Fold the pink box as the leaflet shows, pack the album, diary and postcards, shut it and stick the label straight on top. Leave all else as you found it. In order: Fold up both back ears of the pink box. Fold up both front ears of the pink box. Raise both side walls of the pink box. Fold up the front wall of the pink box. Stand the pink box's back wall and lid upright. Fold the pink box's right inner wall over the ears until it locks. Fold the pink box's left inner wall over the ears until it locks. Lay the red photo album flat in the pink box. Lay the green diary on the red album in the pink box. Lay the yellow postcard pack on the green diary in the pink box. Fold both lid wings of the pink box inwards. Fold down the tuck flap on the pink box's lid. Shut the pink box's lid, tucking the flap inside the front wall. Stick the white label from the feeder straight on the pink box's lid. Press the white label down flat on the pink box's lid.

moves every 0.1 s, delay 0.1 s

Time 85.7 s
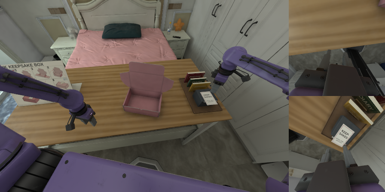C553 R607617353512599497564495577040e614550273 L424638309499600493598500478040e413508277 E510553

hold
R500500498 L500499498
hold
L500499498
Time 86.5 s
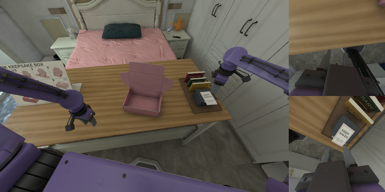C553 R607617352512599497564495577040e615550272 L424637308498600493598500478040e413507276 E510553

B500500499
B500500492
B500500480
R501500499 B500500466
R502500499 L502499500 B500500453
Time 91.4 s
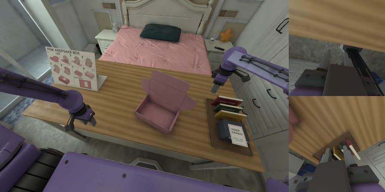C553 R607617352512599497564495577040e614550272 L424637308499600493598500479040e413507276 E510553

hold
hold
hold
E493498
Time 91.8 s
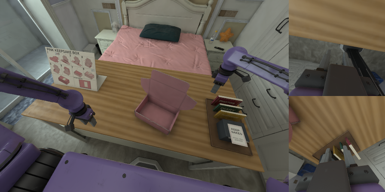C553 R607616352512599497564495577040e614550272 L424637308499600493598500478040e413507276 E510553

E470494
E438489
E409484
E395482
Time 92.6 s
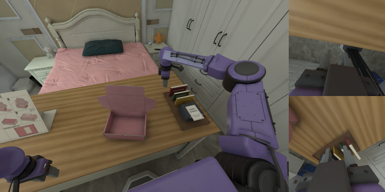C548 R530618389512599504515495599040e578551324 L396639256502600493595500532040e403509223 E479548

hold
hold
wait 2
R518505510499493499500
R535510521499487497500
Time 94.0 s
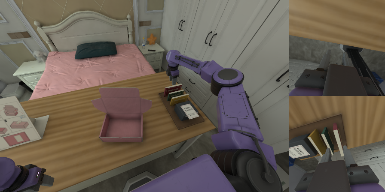C548 R560631408520598505472501596040e577564327 L396639255503600493594500533040e403509222 E479548

hold
hold
R499499499501500500500
hold
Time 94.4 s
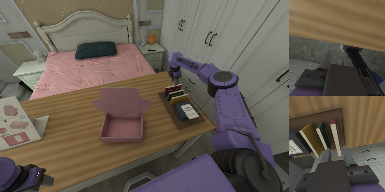C548 R561632409520598506470501595040e577565328 L396639255503600493594500533040e403509222 E479548

hold
hold
R501523502
R501543503
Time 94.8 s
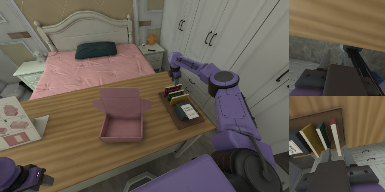C548 R561633409520598506470500595040e577565327 L396639255503600493594500533040e403509222 E479548

R501550503
R501539502
R501522501
hold
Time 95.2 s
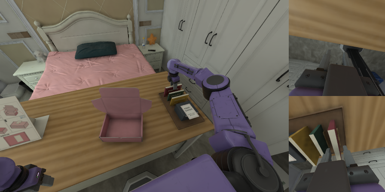C548 R562647410520598506470501595040e573571328 L396639255503600493594500533040e403509222 E479548

hold
hold
hold
R500500500500500500460
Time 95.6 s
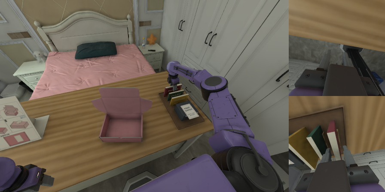C548 R562647410520598506470500595040e573572329 L396639255503600493594500533040e403509222 E479548

R500500500
hold
hold
hold
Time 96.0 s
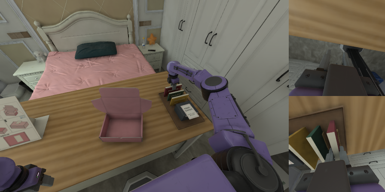C548 R562648410520598506470500595020e573572329 L396639255503600493594500533040e403509222 E479548

hold
R500496500
R500478500
R500456500
R501438500501500500500e513473495
R502431499501501500500e513473493
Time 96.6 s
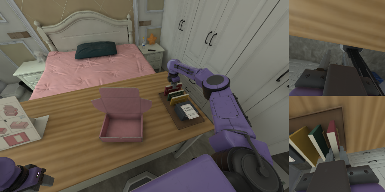C548 R562637410520598506470500595020e575566328 L396639255503600493594500533040e403509222 E479548

R503432494502502501500
R502436488503503501500
R495451471504503501500
R486466455504504501500
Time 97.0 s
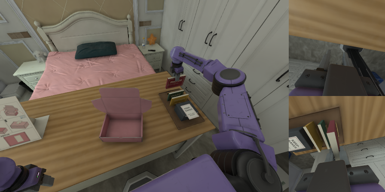C548 R563618408519598509472497596020e583557324 L396639255503600493594500533040e403509222 E479548

R480479442504504500500
R476485437503504501500e540492473
R475488435503504501500e535497475
R475489436503503501500
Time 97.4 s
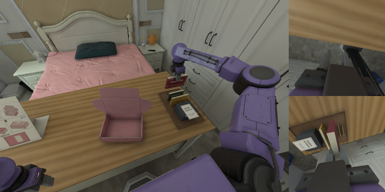C548 R556610391519597514476491597020e597553315 L396639255503600493594500533040e403509222 E479548

R475489436503503500500
R475489436503503500500
R475489435503504501500
R475489435503504501500
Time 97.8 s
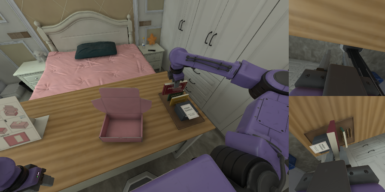C548 R548607370519597518480486597020e605552308 L396639255503600493594500533040e403509222 E479548

R475489436503504501500
R476489436503504500500e504492492
R476489436503504500500
R475489437503504500500
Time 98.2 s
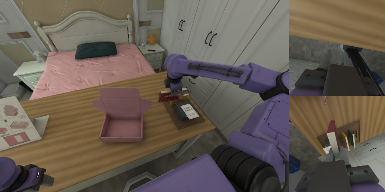C548 R539603346519596522485481597020e607549305 L396639255503600493594500533040e403509222 E479548

R470491439504504501500
R464495445504504501500
R454504460504504501500e459465516
R445513477504504501500e443467525
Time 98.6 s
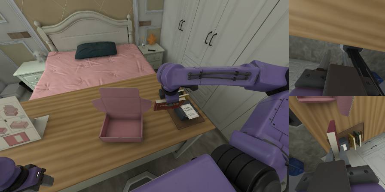C548 R528600329520595526489476596020e600539306 L396639255502600493594500533040e403509222 E479548

R439521493504503501500e431474530
R436524502504503501500e426482529
R435525506504503501500e425491526
R435525508504503502500
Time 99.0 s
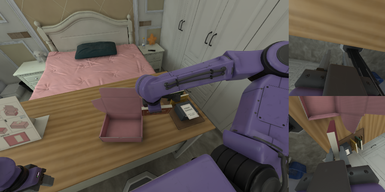C548 R508608328521593529493472596020e577532315 L396639255502600493594500533040e403509222 E479548

R435526508504503502500
R435526508504503502500
R435526508505503502500e430513508
R435526508505503502500e432519505
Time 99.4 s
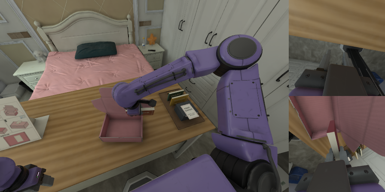C548 R487616331522592532497467595020e552533320 L396639255502600493594500533040e403509222 E479548

R435525508505503502500e434523501
R438524508504503502500e438524496
R455517505
hold
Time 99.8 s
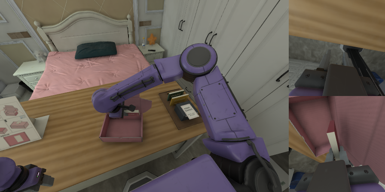C548 R469623333522591535501464593020e532540320 L396639255502600493594500533040e404509222 E479548

R491503500
hold
hold
hold
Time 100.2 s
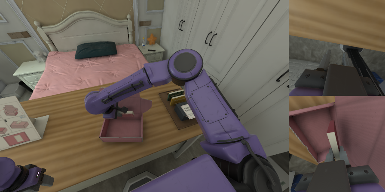C548 R465624334521591536501463593020e530541319 L396639255502600493594500533040e403509222 E479548

hold
hold
hold
R500499500
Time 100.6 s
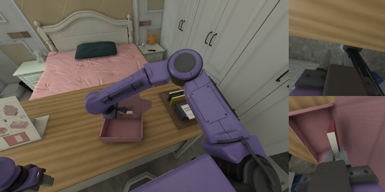C548 R465625334521591536501463593020e531541319 L396639255503600493594500533040e404509222 E479548

hold
hold
hold
R500519503
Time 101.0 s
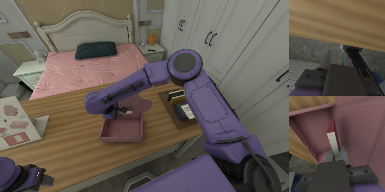C548 R465625334521591536501463593020e530541319 L396639255503600493594500533040e403509222 E479548

R501538507e492523507
R502555510501501500500e489533509
R501556511e489535508
R501545508
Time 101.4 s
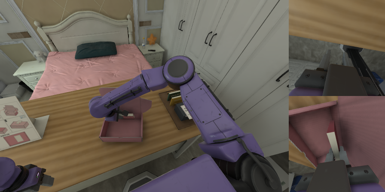C548 R465641337522591536502462593020e527550322 L396639255503600493594500533040e403509222 E479548

R500529505
R501516503
R500511502500500500525
R501505501
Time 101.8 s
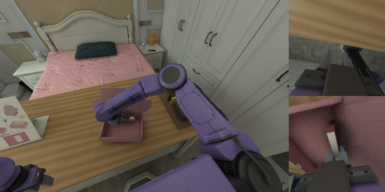C548 R465647338521591537502462593028e526554323 L396639255503600493594500533040e403509222 E479548

R500502500500500500525
R500504499
R500509497500500500513
R500513494
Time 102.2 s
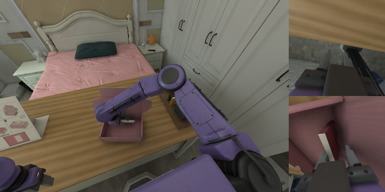C548 R465649337522591536502462593066e525555322 L396639255503600493594500533040e403509222 E479548

R500513492500500500511
R500514491499500500500e497510501
R500516491497500500507
R500519492494500500500
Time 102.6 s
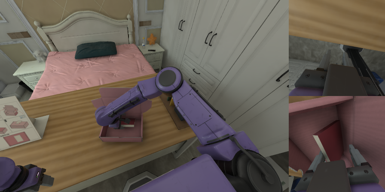C548 R465654335522591535502464593085e524558322 L396639255503600493594500533040e403509222 E479548

R500522494492500500500
R500523495491500500500
R500523496490500501505
R500518494490500501500
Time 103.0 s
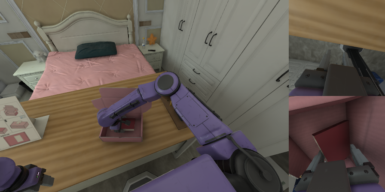C548 R465661333522594527502472596090e524564323 L396639255503600493594500533040e403509222 E479548

R500511492491500501500
R500504493
R500501496497500500500
hold
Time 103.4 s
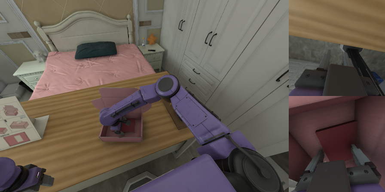C548 R465664331521596519502480598090e525567324 L396639255503600493594500533040e403509222 E479548

hold
hold
R501500500
R501497500e504502502
R501478500
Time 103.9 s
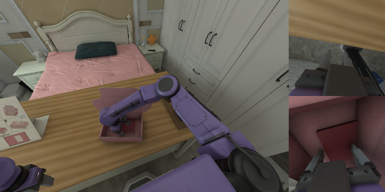C548 R465664331521596519502480598090e525567324 L396639255503600493594500533040e403509222 E479548

R501457499
R504440499e516461501
R511436496499499500460e522459501
R526444493498498499460e534462503
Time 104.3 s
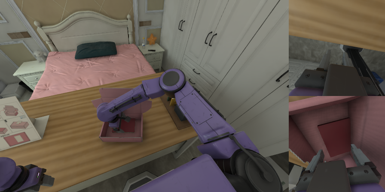C548 R466648331521596519502480598081e530557325 L396639255503600493594500533040e403509222 E479548

R541455489498497499460e544465504
R555469486497496499489e553471504
R562479484497496499500e559477503
R566485483497496499500e562483500
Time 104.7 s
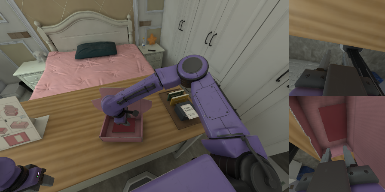C548 R481635327520596517498483598040e546546326 L396639255503600493594500533040e403509222 E479548

R567487483497496499500e564486496
R567489487497496498500e568493494
R568493492497496498500
R568498501497496498500
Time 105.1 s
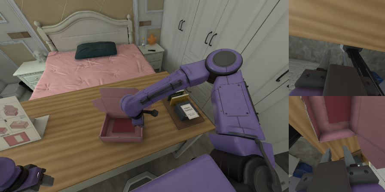C548 R506631322520597516493486599040e568543324 L396639255503600493594500533040e403509222 E479548

R568503510497496499500e575516481
R566505519497496499500e574523476
R563506526497495499500e569530472
R556505536497495498500
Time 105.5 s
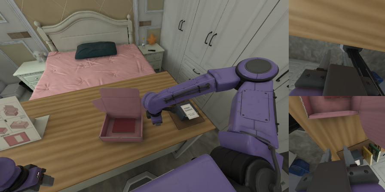C548 R525632327519597514488488599040e593550317 L396639255503600493594500533040e403509222 E479548

R549504545497495498500
R541502553497496498500
R536500558497496499500
R533499562498496499500
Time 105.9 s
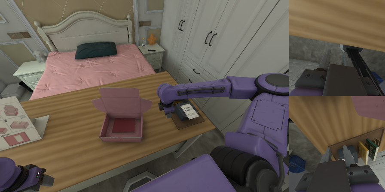C548 R540633345519598511482493598040e604556310 L396639255503600493594500533040e403509222 E479548

R532499563498495499500
R531499563498495499500e497505504
R531498563498495499500e494506507
R531499562498496499500
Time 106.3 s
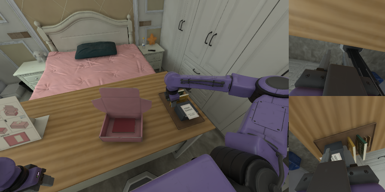C548 R550632366520598509477496597040e604558311 L396639255503600493594500533040e403509222 E479548

R531499562498496499500
R531499563499496499500
R530499562499495500500
R528505558499496500500
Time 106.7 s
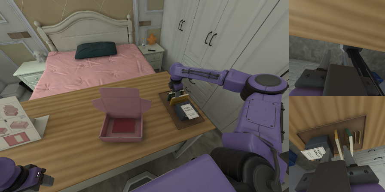C548 R559632384520598507473499596040e599558315 L396639255503600493594500533040e403509222 E479548

R524512550499496500500
R517512534
hold
hold
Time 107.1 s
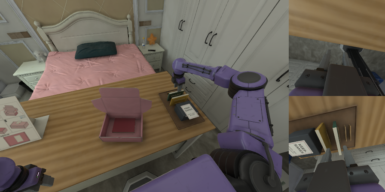C548 R566635396519598506470500595040e592561320 L396639255503600493594500533040e403509222 E479548

R501500501
hold
hold
R500513501
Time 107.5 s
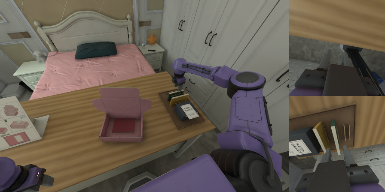C548 R566635397519598507470500595040e592561321 L396639255503600493594500533040e403509222 E479548

R500524501
R501534501e494515506
R500535501500499500500e494517506
R500532501
